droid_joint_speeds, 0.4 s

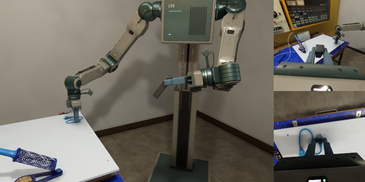R joints 4 38 80 38 -85 -138, 469 -545 20, 0 0 -100, 74 67 0, 23. L joints 30 -5 80 74 -89 -77, 656 -8 320, 8 -98 -19, -99 -5 -14, 22. Torso joints 929. Camera 1426 121 524, -91 -30 -29, -31 95 -1

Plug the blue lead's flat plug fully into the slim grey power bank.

[0.00, 0.00, 0.00, 0.00, 0.00, 0.00, 0.83, 0.00, 0.00, 0.00, 0.00, 0.00, 0.00, 1.00, 0.000]
